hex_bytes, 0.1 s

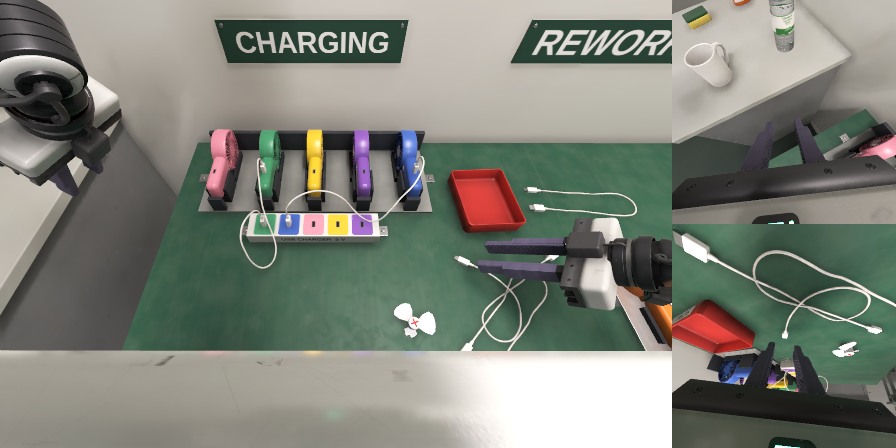R 279 472 224, -59 71 38, -54 0 -84, 34. L -392 335 296, -54 82 20, 34 0 94, 38. Base. Head 0 58. Camera 530, 0 85 53, 100 0 0

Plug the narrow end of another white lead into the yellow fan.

81C8008757ED7FF7EBC3F800800800800800800B4A800800800800800
